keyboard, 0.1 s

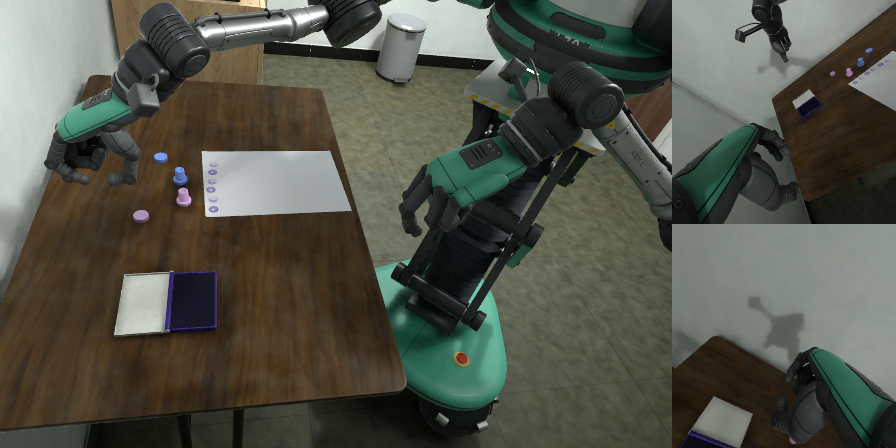R -243 440 478, 1 100 -9, -99 0 -11, 10, tips 17 29 107, 18 65 108, 6 43 74, -10 40 66, -21 39 60. L 193 397 439, 1 100 0, 97 -1 23, 38, tips 15 -20 124, 24 -73 125, 6 -73 125, -10 -40 66, -21 -39 60. Camera 655, 11 69 72, 99 -16 0

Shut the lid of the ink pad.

R> d7 f4 s4 i2 q1 x1
